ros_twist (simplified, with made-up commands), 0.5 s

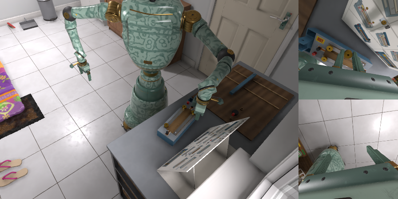R 103 -523 682, 0 0 -100, -56 -83 0, 110. L 546 349 939, -1 0 -100, 98 -18 -1, 25. Base. Camera 1270 193 1798, -67 -10 -73, -19 98 3

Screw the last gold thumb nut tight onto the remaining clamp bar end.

right_twist: {linear: {x: 0.000, y: 0.000, z: 0.000}, angular: {x: 0.00, y: 0.00, z: 0.00}}
right_gripper: {position: 0.110}
left_twist: {linear: {x: 0.137, y: -0.172, z: -0.060}, angular: {x: 0.00, y: 0.01, z: 0.82}}
left_gripper: {position: 0.000}
cmd_vel: {linear: {x: 0.000, y: 0.000}, angular: {z: 0.000}}
